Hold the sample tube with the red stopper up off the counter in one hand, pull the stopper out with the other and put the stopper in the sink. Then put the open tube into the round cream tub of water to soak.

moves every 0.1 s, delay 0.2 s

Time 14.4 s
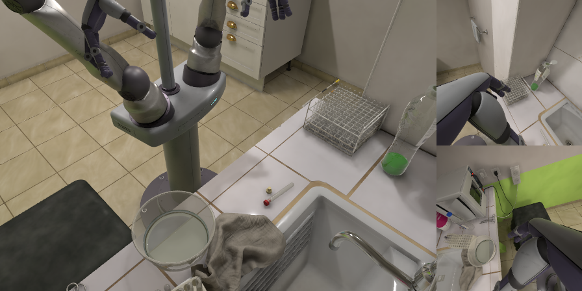C545 R452584404562566456421550464105t516488636i528615637m506616638r482616634 L528577438515578439417476449106t517512636i528385637m505384638r482384634

hold
Rm500498500
Rm500480500r501490502
Rm500458495r504459498
Rm500436476r506431479
Rm500441461r505431459
Rr503458464
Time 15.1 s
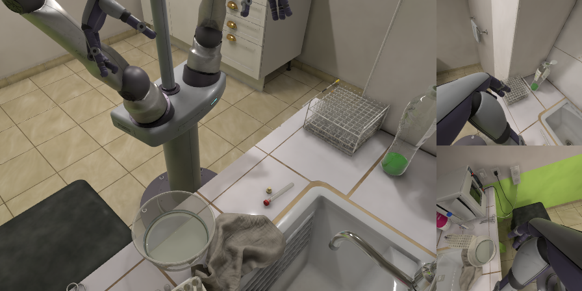C545 R452584404562566456421550464096t516488636i528615637m505586636r485590635 L528577438515578439417476449106t517512636i528385637m505384638r482384634

Rr501482473
Rm500496494r500494487
Rr500497492
Lm500501500
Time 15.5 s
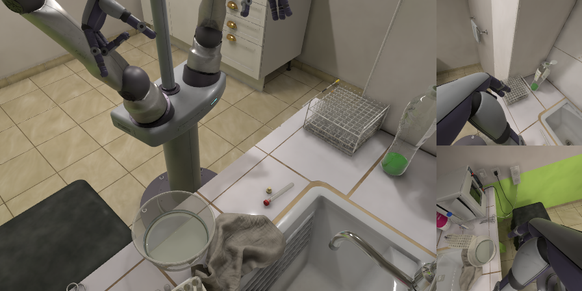C545 R452584404562566456421550464072t517488636i528615637m506537600r489533594 L528577438515578439417476449106t517512636i528385637m506384638r482384634

Lm500519500r501510502
Lm500542495r504541499
Lm500565476r506569479
Li500501500m500560461r505569459
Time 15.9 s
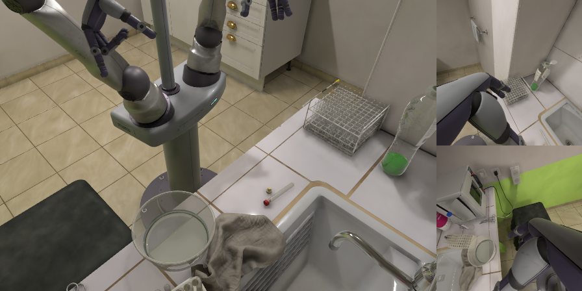C545 R452584404562566456421550464071t517488636i528615637m506536599r489531588 L528577438515578439417476449106t517512636i528385637m506395638r483390635

Lr503543463
hold
Lr500505490
Ri500499500 Li500501500r500503491
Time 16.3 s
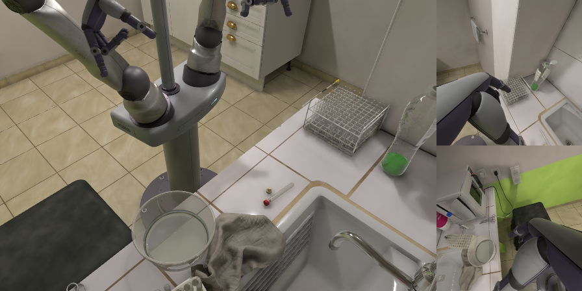C545 R452584404562566456421550464071t517488636i528615637m506536599r489531588 L528577438515578439417476449072t517512636i528386637m505462602r489465599

R501501499t500506501i499494501 L500503497499501498500t500494501i499509501
R502503499499500500500t500511501i499488501 L501508493497503494500t500489501i499514501
R503505498498499501500t500512501i499486501 L503514489495505491500t500487501i499514501
R503507497498499501500t500512500i499489500 L504519487494506489500t500488500i499512499
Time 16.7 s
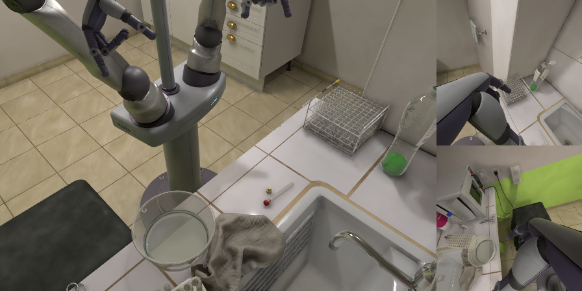C545 R452585403562566456421550464066t517491636i528611638m505536599r489531588 L528578437516577438416477450065t517509636i528391638m505463599r489469589

R504508495498499501500t500510499i499490497 L507524486493507487500t500490499i499511491
R504508495497499501500t500510493i499490490 L510528487492507486500t500490493i499511484
R505509495497499501500t500511485i499488481 L513531487492508487500t500489484i499512478
R505510495497499501500t500513481i499488479 L514532487492509487500t500487481i499511484
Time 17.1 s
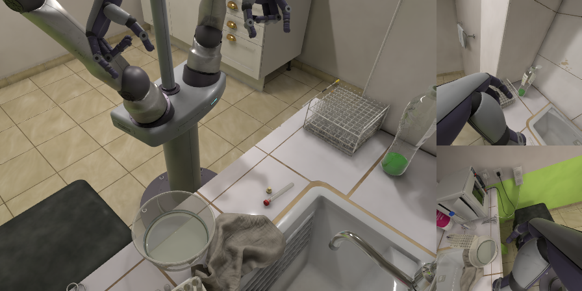C545 R454588402561565455421548461043t517506636i527595637m506536599r489531588 L531587430523567429409489460041t517494636i526408634m506463599r489469588

R505511494497499501500t500511485i499489485 L515533486492511487500t500489485i499510491
R505511494497499501500t500511490i499490493 L515533485492512488500t500490490i499509497
R506511494497499501500t500505496i499492498 L516533485493513491500t500490495
R505511493497499501500t500504497 L514531484495515492500t500496497i500505499
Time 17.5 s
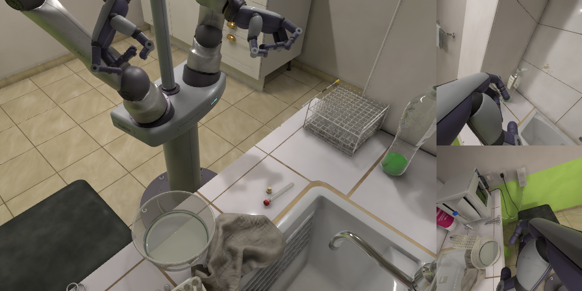C545 R456592399561564453421544458020t517521617i526580615m506536599r489531588 L537600424523553418403503475019t517478617i526422615m505463599r489469588

R505512493497499502500t500501499i500499499 L513529483496516494500t500496499i500502500
R505512494497499502500t500506498i500496498m500499497r500499497 L510528482497515496500t500499500i500503499m500500499
R506511494497499501500t500502499i500499500m500501500r500499500 L509526482499515497500t501494498i500507497m500502495r500501496
R505511494496499501500t500503499i500497499m500500499r500500499 L508525481500516498500t500500499i500501500m500500499r500501500
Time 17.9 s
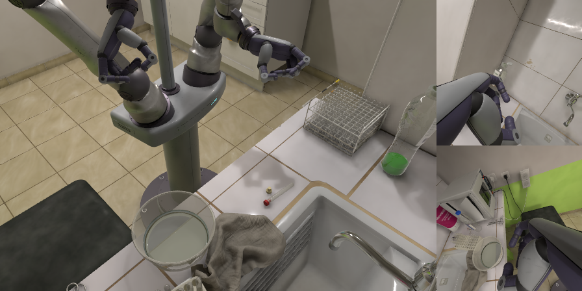C545 R458597396560563451421540454012t517527614i525574614m506536599r489531588 L542613416508545411401512497009t517471613i525428614m505463599r489469588

R505512494496498501500t500499500i500501501m500501502r500501501 L509524480501516499500t499500500i500498501m500500501r500500501
R505512493497498501500m500500501 L508524480502517499500t499502501
R505512492497499501500i500502501r500500501 L508523480503517499500
R505513493497498501500 L508522479504516500500
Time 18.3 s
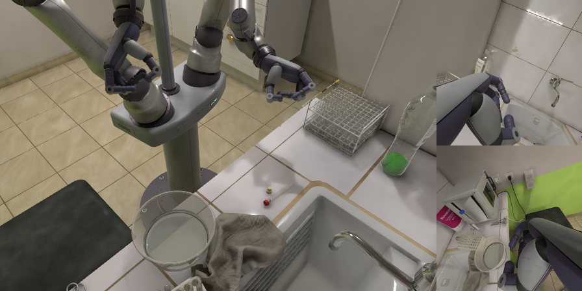C545 R461602393560561449421536451008t517529613i525572613m505537598r489531587 L544625408487546412403515522007t517470613i525429614m505464598r489470588

R505514492496498501500 L508520479506516500500
R505514492496498501500 L509518479507516499500
R506514492497498501500 L510517480509515498500
R505514492497498501500 L509516481511514497500
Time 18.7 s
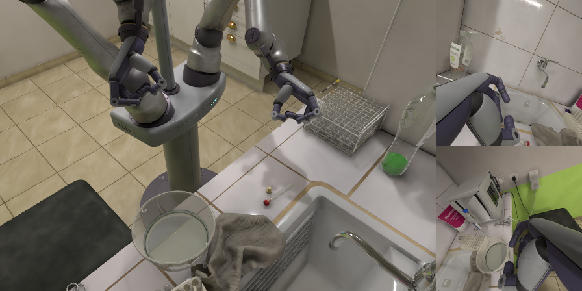C545 R463608390561559447422532447010t517529613i525573614m505537599r489531588 L545635399466553422412512546007t517470613i525428614m505464599r489469588

R504513492497498501500 L507513483511512496500
R503511493497498501500 L505511486511509495500
R504510494498498501500 L504510489511508495500
R504511493498498501500 L503510488512507494500
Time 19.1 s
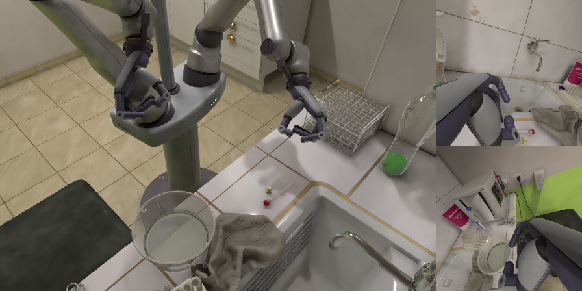C545 R465614386561558446423528443010t517529613i525573614m505537599r489531588 L548642392455566440424506565007t517470613i525428614m506464599r489469588

R504512492497498500500 L503511488514507493500
R503511492497498500500 L500512489516505492500
R503511493498497501500 L499512489516503491500
R502510494498497501500 L497511490516501491500
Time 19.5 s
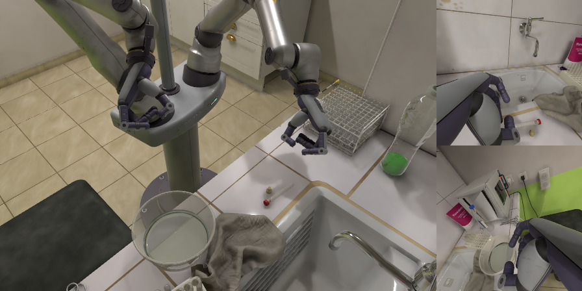C545 R467618383563556446425525439010t517529613i525573614m505537599r489531588 L549647388456581460432499573007t517470613i525428614m506464599r489469588

R503509494498498500500 L497511491515499490500
R502509494498498500500 L495511491514497489500
R502508495499498500500 L495512492514496488500
R501507496499498501500 L494510492512495488500
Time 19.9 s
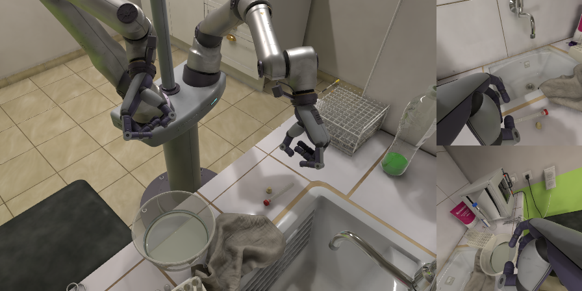C545 R468623380564555446427523436010t517529613i525573614m506537599r489531588 L549653385469593481431492572007t517470613i525428614m506464599r489469588

R502507495 L493509492510493488500
R501506496499499500500 L494507494507493488500
R501505497499499500500 L494506495506493489500
R501503498499499500500 L495504496504494491500
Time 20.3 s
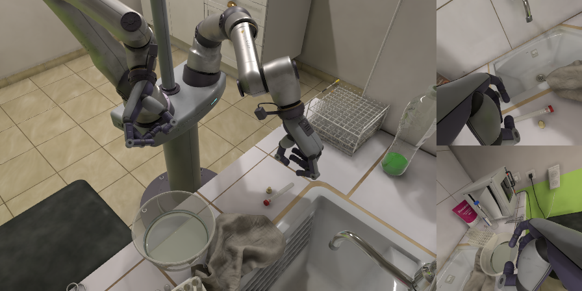C545 R469626378565555447428521434010t517529613i525573614m505537599r489531588 L547657383487599495423493564007t517470613i525428614m505464599r489469588

R501503498 L496504496503496493500
R500501499500499500500 L498502498
hold
hold
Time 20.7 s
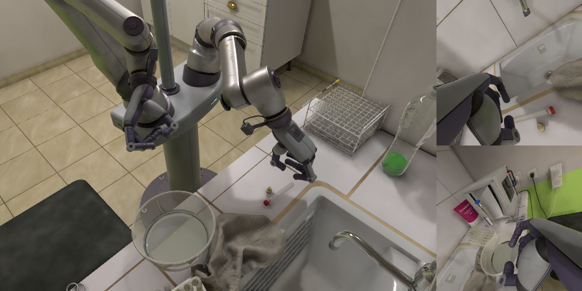C545 R470627377566554447429520433010t517529613i525573614m505537599r489531588 L546659381499600500419499558007t517470613i525428614m505464599r489469588

hold
L500511500500499500500
L499523500
L499528500
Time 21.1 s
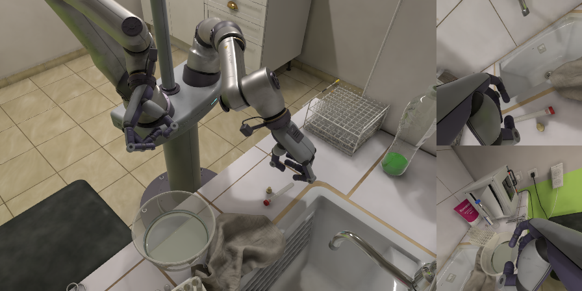C545 R469627377566554448429520432010t517529613i525573614m506537599r489531588 L545660381500600500418500558007t517470613i525428614m505464599r489469588

L499525500
L500521500
L500517500
L500509500
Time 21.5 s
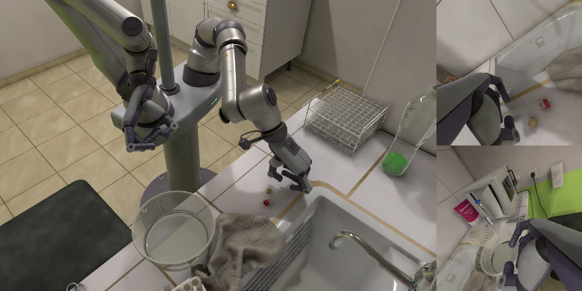C545 R469627377566554448429520432010t517529613i525573614m506537599r489531588 L545670381500600500418500557007t517470613i525428614m505464599r489469588

hold
L500500500
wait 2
L500501500
L500503500
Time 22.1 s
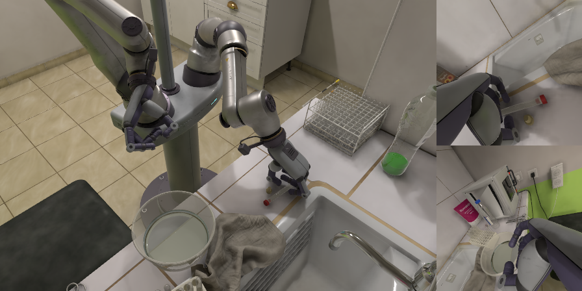C545 R469627377566554448429520432010t517529613i525573614m505537599r489531588 L545674381500600500418500557007t517470613i525428614m506464599r489469588

L500505500
L500506500
L500506500
L500505500
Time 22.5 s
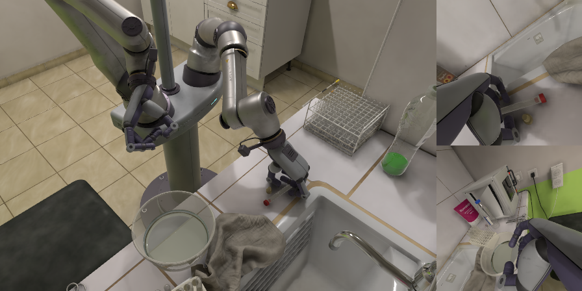C545 R469627377566554448429520432010t517529613i525573614m505537599r489531588 L545676381500600500418500557007t517470613i525428614m505464599r489469588

L500500500
Lt501500500i500499501
hold
Li500499501
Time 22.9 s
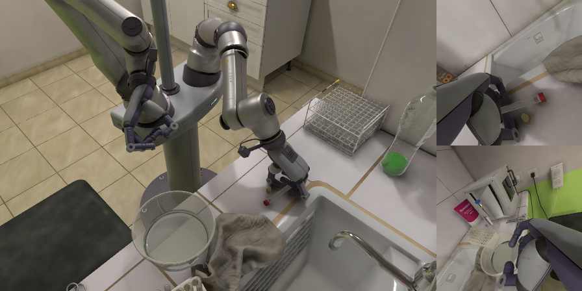C545 R469627377566554448429520432010t517529613i525573614m506537599r489531588 L545676381500600500418500557007t517470613i525429614m505464599r489469588

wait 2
L500501500
Lt500497500i500502501
Lt500495500i500504501
Li500505500
L500502500t500496500i500505500
Li500505500
